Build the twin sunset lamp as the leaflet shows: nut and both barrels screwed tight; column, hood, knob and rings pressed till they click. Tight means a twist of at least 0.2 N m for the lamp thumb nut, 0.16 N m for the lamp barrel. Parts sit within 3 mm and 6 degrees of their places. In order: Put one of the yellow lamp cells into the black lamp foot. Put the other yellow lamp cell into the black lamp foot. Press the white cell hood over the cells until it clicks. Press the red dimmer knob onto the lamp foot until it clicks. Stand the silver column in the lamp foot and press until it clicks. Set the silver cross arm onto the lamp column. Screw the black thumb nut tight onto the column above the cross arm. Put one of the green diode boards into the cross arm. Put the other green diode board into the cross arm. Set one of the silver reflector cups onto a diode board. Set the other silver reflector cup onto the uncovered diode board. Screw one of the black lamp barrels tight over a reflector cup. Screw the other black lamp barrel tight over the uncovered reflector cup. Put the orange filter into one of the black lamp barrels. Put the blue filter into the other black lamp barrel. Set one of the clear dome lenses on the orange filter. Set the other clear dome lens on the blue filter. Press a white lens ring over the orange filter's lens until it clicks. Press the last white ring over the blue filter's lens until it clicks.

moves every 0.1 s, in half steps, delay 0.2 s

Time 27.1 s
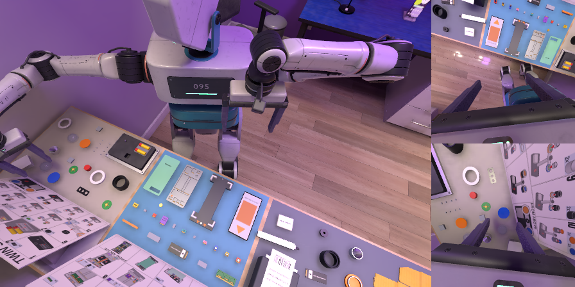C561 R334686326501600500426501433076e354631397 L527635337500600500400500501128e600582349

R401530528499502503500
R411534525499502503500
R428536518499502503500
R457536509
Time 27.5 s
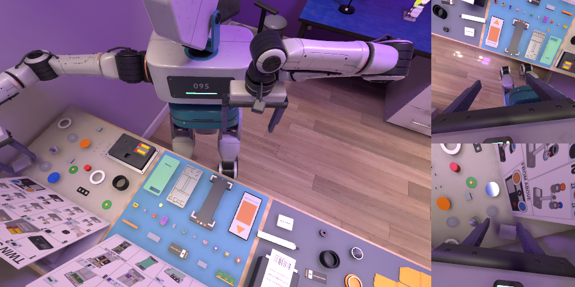C561 R313694332501600500425501434076e353629395 L527636337500600500400500501128e600582349

R480530501
R495518498
hold
hold
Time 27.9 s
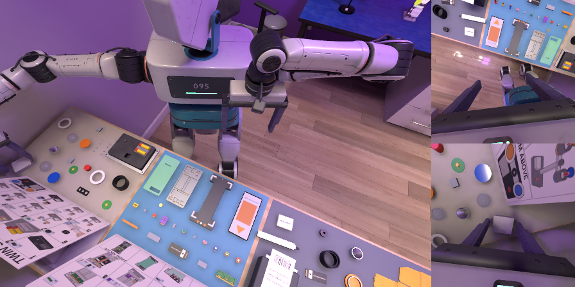C561 R307700334501600500424500435076e353628392 L527636337500600500400500501128e600582349

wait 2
R500500500
R500502500
R500514500
R500526500
R500528500
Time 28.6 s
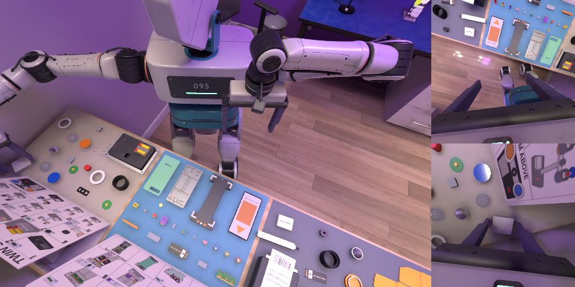C561 R307701334500600500424500435076e353628392 L527636337500600500400500501128e600582349

R500522500
R500512500
R500504500
hold
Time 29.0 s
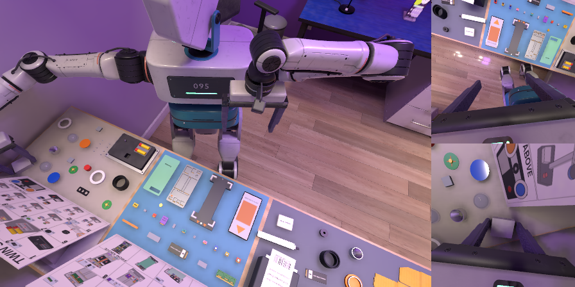C561 R307706334500600500424500435076e353628392 L527636337500600500400500501128e600582349

R500500500500500500473
hold
hold
hold
hold
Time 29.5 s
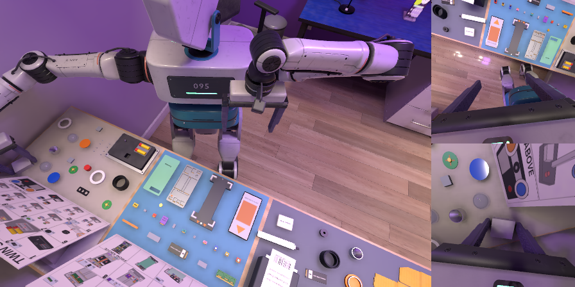C561 R307706334500600500424500435062e353628392 L527636337500600500400500501128e600582349

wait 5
R502500499
hold
hold
hold
R502476499
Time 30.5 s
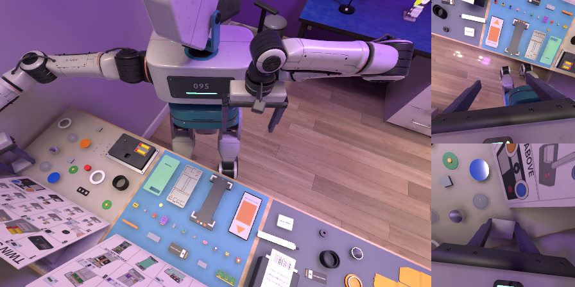C561 R307706333500600500424500435061e353628392 L527636337500600500400500501128e600582349

R508450498
R534434496
R558432494
R578438493e503520528
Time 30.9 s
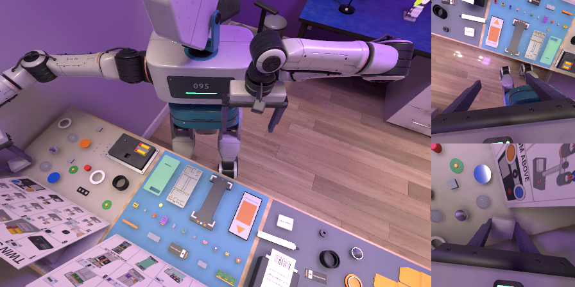C561 R310697333500600499424500435061e353629395 L527636337500600500400500501128e600582349

R592448489
R600462487
R605474489
R609486487
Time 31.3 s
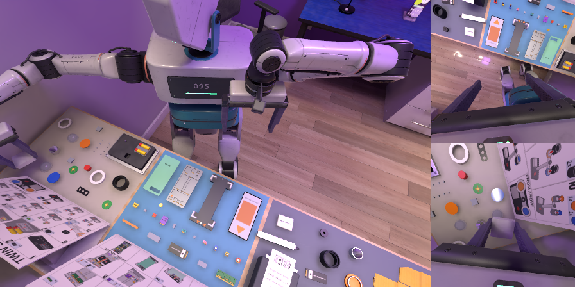C561 R329685331499600499424499435061e354632401 L527636337500600500400500501128e600582349

R612496488e501506497
R612502488e500504496
R611502486e499498489
R612504488
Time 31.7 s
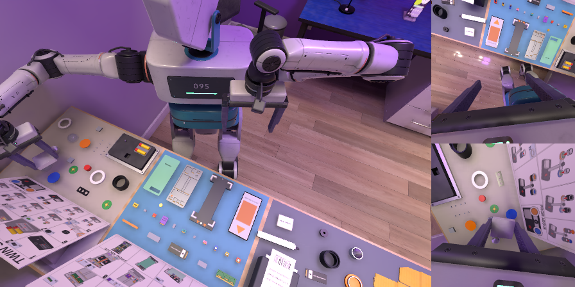C561 R352683328499600499424499435061e354633402 L527635337500600500400500501128e600582349

R611504486
R612508488
R611510486
R603510488
